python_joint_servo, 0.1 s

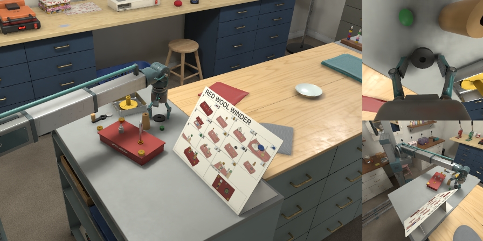R joints 58 90 227 227 0 -90 139, 540 -770 18, 0 0 -100, 29 96 0, 70. Torso joints 635. Base. Camera -911 -515 986, 80 -20 -56, -22 -98 4
arm.servo_j([1.004, 1.572, 0.227, 0.227, 0.000, -1.576, 2.433])
arm.gripper.move(0.070)
torso.move(0.635)
base.move(0.000, 0.000, 0.000)

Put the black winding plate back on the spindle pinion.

arm.servo_j([1.004, 1.567, 0.227, 0.227, 0.000, -1.571, 2.433])
